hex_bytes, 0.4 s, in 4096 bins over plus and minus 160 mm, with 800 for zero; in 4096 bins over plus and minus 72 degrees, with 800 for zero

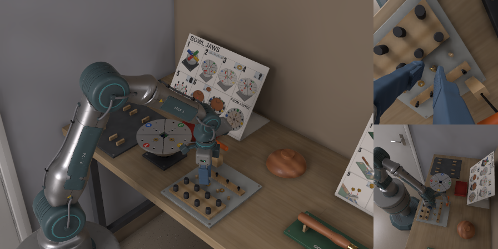R 56 1154 1302, 2 100 9, 19 -9 98, 24. Base. Camera 1202, 0 59 81, 100 1 0

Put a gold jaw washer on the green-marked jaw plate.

8027D380B7D287B3A9BBB800800800
